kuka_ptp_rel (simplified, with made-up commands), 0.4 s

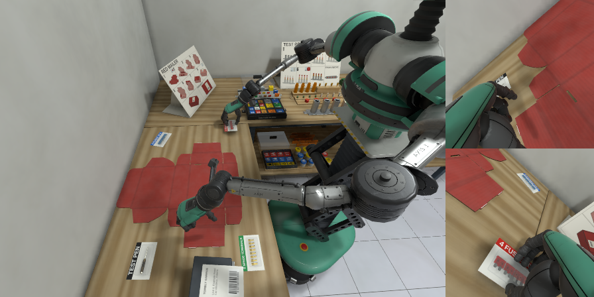R joints 26 66 -52 100 36 -39 44, 477 -328 28, 1 1 -100, 100 3 1, 35, tips 15 20 124, 21 70 125, 4 70 125, -13 65 121, -27 66 109. L joints 72 36 -85 59 65 -48 29, 641 258 84, -12 0 -99, -99 1 12, 72, tips 15 12 123, 15 -105 124, 6 -43 75, -10 -40 66, -22 -39 60. Torso joints 341. Base. Camera 565 583 713, -3 -72 -69, -100 5 -1

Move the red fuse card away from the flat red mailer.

R: PTP_REL {A1 -0.59, A2 -1.07, A3 -0.29, A4 -1.74, A5 -0.87, A6 1.27, A7 -0.09}
R: GRIP(20.4)
R: SET_thumb({thumb_x -1.7, thumb_y -0.2, thumb_z -0.2})
R: SET_index({index_x 0.2, index_y -1.7, index_z 0.0})
R: SET_middle({middle_x -0.1, middle_y -1.0, middle_z -0.8})
R: SET_ring({ring_x 0.0, ring_y 1.4, ring_z 0.8})
L: PTP_REL {A1 0.03, A2 -0.09, A3 -0.02, A4 -0.05, A5 -0.05, A6 -0.05, A7 0.05}
L: GRIP(71.9)
